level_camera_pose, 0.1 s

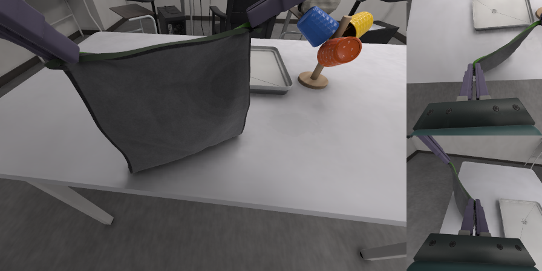R 69 62 253, -86 51 8, 9 1 100, 4. L -131 63 155, 4 79 61, 100 0 -8, 5. Camera 298, 0 76 65, 100 0 0
R517515313414551508509501600004 L467516289504579561600500492005

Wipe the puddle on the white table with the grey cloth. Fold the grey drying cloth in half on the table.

R513519322419558510513501599005 L463519297505579561600500492007
